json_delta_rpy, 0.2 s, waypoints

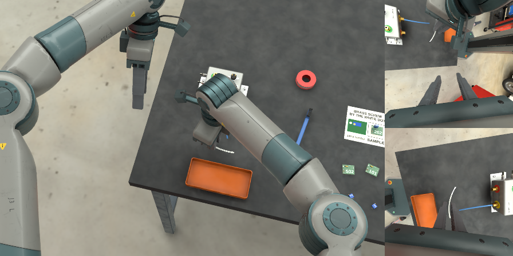R 665 159 38, 0 0 -100, 99 -13 0, 13. L 645 340 194, -43 -6 -90, -85 -32 42, 49. Camera 248 29 1133, 36 16 -92, 39 -92 -1

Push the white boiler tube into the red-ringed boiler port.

{"right": {"position": {"x": 0.9, "y": -0.2, "z": -5.2}, "rotation": {"roll": -0.1, "pitch": 0.0, "yaw": -0.4}}, "left": {"position": {"x": -0.1, "y": 0.0, "z": -0.1}, "rotation": {"roll": 0.0, "pitch": -0.1, "yaw": -0.1}}}
